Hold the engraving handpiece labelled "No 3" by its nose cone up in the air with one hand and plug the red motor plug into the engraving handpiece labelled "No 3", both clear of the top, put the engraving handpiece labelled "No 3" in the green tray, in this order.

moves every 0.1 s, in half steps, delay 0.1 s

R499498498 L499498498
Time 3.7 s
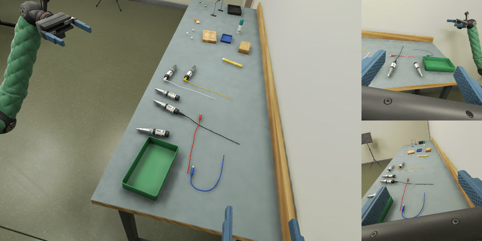C547 R548602287519507598598495481110e477697184 L417597432586507450450503413110e314694410

R498500504498500501500 L500500497501500502500
R497504512496500501494 L505504494502498503494
R496512531491500502500 L514514485503496508500
R494522552485500504494 L525524476502496513494
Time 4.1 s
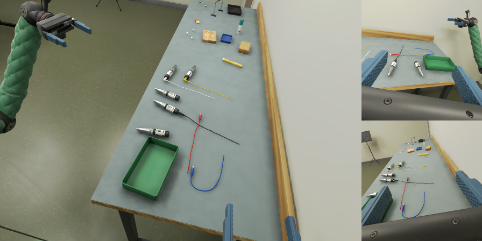C547 R548604290519510598598495481104e477696184 L418598431587509451451503413104e313693411

R493530570479500506500 L535532471505494516500
R491536584475500506494e546470525 L542538466507492520494
R490540590473500508500e551468537 L544542462508492524500
R490538590472500506494e551466544 L542540463508492524494
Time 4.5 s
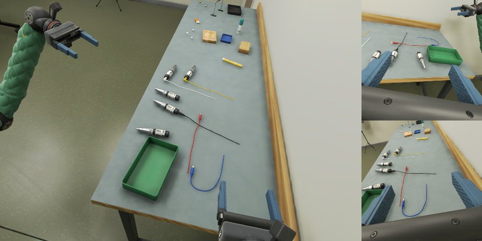C547 R546611306518526595598497482092e485691187 L427606425587523456455500411092e310692412

R489538591470500507500e553464553 L544542462507492522500
R489538591472500509493e551466564 L544542462507492522494
R489536591472500509500e548468574 L544542462508490524500e520484520
R488534594470500507493e547466582 L544542462508490524494e527482520
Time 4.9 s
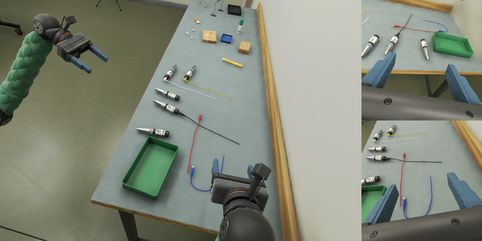C547 R545621327515547587599499483079e495684197 L437616416583541463460497408080e310688416

R489532591472500506500e542466586 L543542460508492524500e532482519
R488532590472498506493e537468592 L543540460508492524493
R488532590472498509500e532466599 L543540460507492522500
R487530592472500509492e528464604 L543540460507492522494
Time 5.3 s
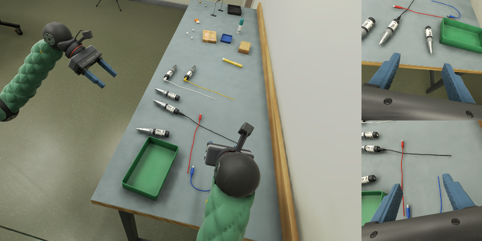C547 R543629348512566574599501484065e505677215 L448626408576558471467496406067e316684420

R486528588470500507500e522464602 L539540463507492522500
R485532589470500507492e518464607 L543540460508492524494
R487532585472500506500e512464602 L542538463508492524500
R487532585470500507492e505462606 L543540460508492524494
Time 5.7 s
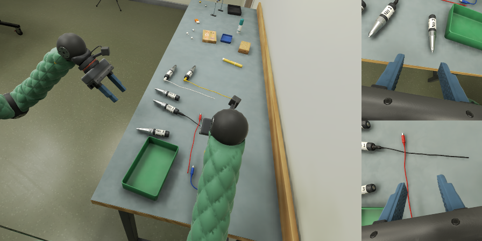C547 R540637368507581558599503483049e510668236 L457636400566572479474496404055e327681423

R487532585472500509500 L540538460508492521500
R485536584472500506491 L540538460508492521494
R486536581472500506500 L541536461507492522500
R487534575475500506496e504440585 L539534463507492522497e560472510
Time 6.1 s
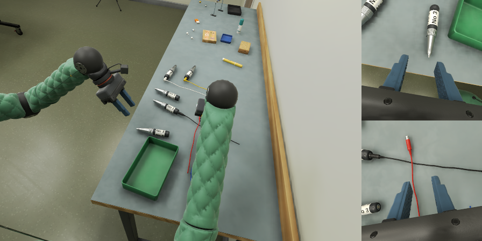C547 R537645388502592538598505483032e511660259 L467646392554583488480498402043e341679423

R486532568478500507500e501442577 L533532465507494520500e550464517
R491524552482500503500 L525524474505494514500e536468515
R494514532490500503500 L517512482502496509500e524478509
R496500511 L507502492501498504500
